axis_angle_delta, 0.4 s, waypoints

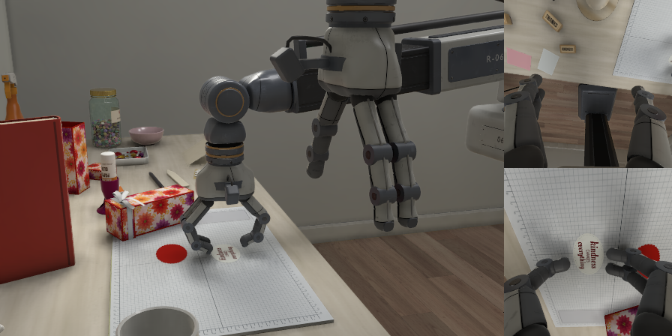R 684 -186 775, 0 0 -100, 100 -10 0, 47, tips 0 -32 129, 12 32 131, -12 32 131. L 658 146 983, 0 0 -100, 0 -100 0, 126, tips 0 75 145, 12 -74 147, -12 -74 147. Camera 907 557 1136, -33 -90 -28, -94 34 0

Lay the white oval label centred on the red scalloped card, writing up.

right position: 0.0 0.0 -1.2; rotation: 0.72 0.12 0.69 0.3; gripper: 4.7; thumb: 0.0 0.0 0.0; index: 0.0 0.0 0.0; middle: 0.0 0.0 0.0
left position: 0.0 0.0 0.0
